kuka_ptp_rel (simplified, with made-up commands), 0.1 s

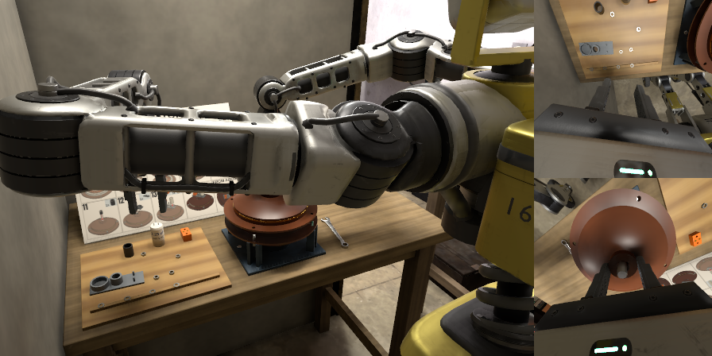R joints 100 -11 -109 64 -72 75 -87, 444 115 151, 0 0 -100, 37 93 0, 46. L joints 120 75 -121 105 -83 86 4, 400 390 196, 0 0 -100, -40 -92 0, 42. Torso joints 430. Base. Camera -254 493 542, 80 -42 -42, -47 -88 -1

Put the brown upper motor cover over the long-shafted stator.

R: PTP_REL {A1 -0.01, A2 -0.01, A3 0.00, A4 -0.05, A5 0.01, A6 0.01, A7 -0.03}
R: GRIP(38.5)
